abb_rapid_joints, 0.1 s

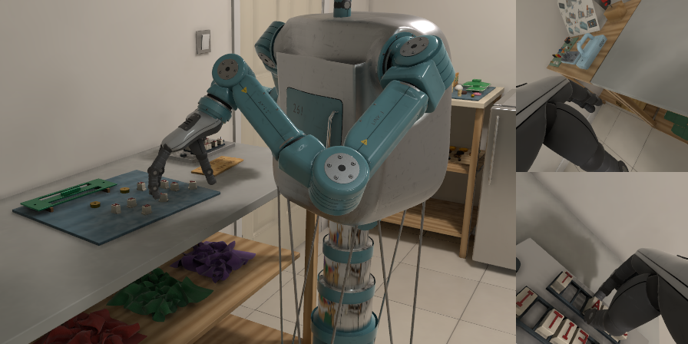R joints -40 27 78 85 51 -60 -2, 31 -752 887, 0 0 -100, 44 -90 0, 6, tips 15 32 124, 16 60 125, 6 45 63. L joints 58 15 -53 116 24 -112 61, 469 56 1047, 0 0 -100, -100 0 0, 96, tips 15 12 123, 21 -106 124, 4 -106 125. Torso joints 356. Base. Camera 915 1009 1406, -51 -80 -31, -84 54 0
T_ROB_R: MoveAbsJ [-39.5,27.1,77.6,85.1,50.7,-59.7,-1.8], vmax, fine, tool0;
T_ROB_R: g_MoveTo 6.2;
T_ROB_R: Set_thumb [15.2,31.5,124.2];
T_ROB_R: Set_index [16.2,60.2,125.4];
T_ROB_R: Set_middle [6.3,45.2,62.5];
T_ROB_L: MoveAbsJ [58.3,15.3,-52.8,116.2,23.9,-112.3,60.5], vmax, fine, tool0;
T_ROB_L: g_MoveTo 96.0;
T_ROB_L: Set_thumb [15.2,12.0,123.1];
T_ROB_L: Set_index [21.2,-105.7,124.2];
T_ROB_L: Set_middle [4.1,-106.2,125.3];
Set_torso [356.4];
Set_base [0.0,0.0,0.0];

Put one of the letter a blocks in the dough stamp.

T_ROB_R: MoveAbsJ [-39.5,27.1,77.5,85.0,50.7,-59.7,-1.8], vmax, fine, tool0;
T_ROB_R: g_MoveTo 0.0;
T_ROB_R: Set_thumb [15.2,32.5,123.7];
T_ROB_R: Set_index [16.2,59.2,124.9];
T_ROB_R: Set_middle [6.3,45.3,62.6];
Set_base [0.0,0.1,0.0];
